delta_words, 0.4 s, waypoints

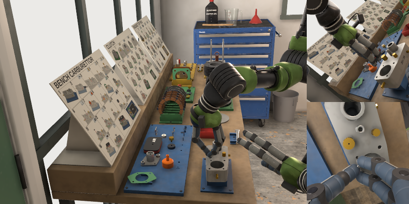R 138 512 867, 10 99 2, 90 -9 -42, 0, tips 0 -6 146, 12 8 147, -12 4 147. L 236 445 734, -56 -6 82, 50 76 40, 126, tips 0 75 145, 12 -74 147, -12 -74 147. Base. Camera 608, -2 37 93, 100 6 0

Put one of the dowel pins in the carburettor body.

R right 1 down 8 tipaway 0t500503498i500496499m500498499 L right 0 tipaway 0 B500500500
